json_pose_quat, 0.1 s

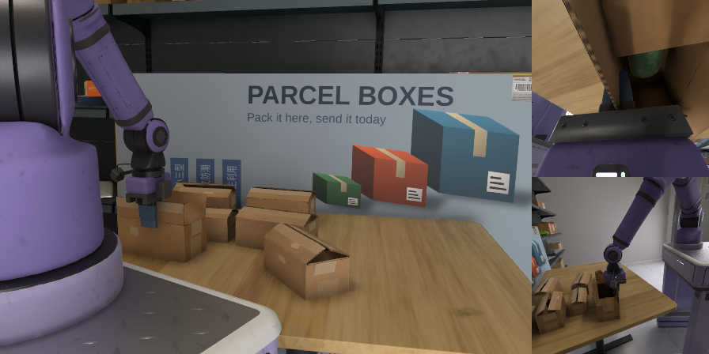R 735 314 831, 0 -1 -100, 98 21 0, 2. Camera 29 -481 1135, 81 56 -19, 57 -82 0
{"arm": {"position": [0.735, 0.314, 0.831], "rotation": [0.002, 0.627, 0.779, -0.004], "gripper": 0.002}}

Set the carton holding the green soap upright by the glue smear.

{"arm": {"position": [0.736, 0.314, 0.865], "gripper": 0.003}}
